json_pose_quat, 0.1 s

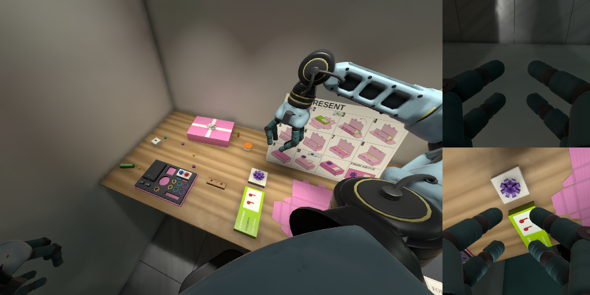R 318 -359 217, -4 15 -99, -96 -29 -1, 24, tips 19 -20 131, 19 20 131, -19 20 131, -19 -20 131. L 337 329 109, 0 0 -100, -65 76 0, 20, tips 19 18 130, 19 -19 131, -19 -19 131, -19 19 131. Base. Head -29 49. Camera 120 -38 565, 58 -32 -75, -48 -88 0
{"right": {"position": [0.318, -0.359, 0.217], "rotation": [0.050, -0.800, 0.594, 0.062], "gripper": 0.024, "thumb": [0.019, -0.020, 0.131], "index": [0.019, 0.020, 0.131], "middle": [-0.019, 0.020, 0.131], "ring": [-0.019, -0.020, 0.131]}, "left": {"position": [0.337, 0.329, 0.109], "rotation": [0.002, 0.349, -0.937, -0.001], "gripper": 0.020, "thumb": [0.019, 0.018, 0.130], "index": [0.019, -0.019, 0.131], "middle": [-0.019, -0.019, 0.131], "ring": [-0.019, 0.019, 0.131]}, "base": [0.000, 0.000, 0.000], "head": [-0.500, 0.850]}

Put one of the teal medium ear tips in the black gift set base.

{"right": {"position": [0.278, -0.430, 0.218], "rotation": [0.044, -0.808, 0.584, 0.062]}, "left": {"rotation": [0.001, 0.349, -0.937, -0.001], "gripper": 0.021, "index": [0.019, -0.020, 0.131]}}
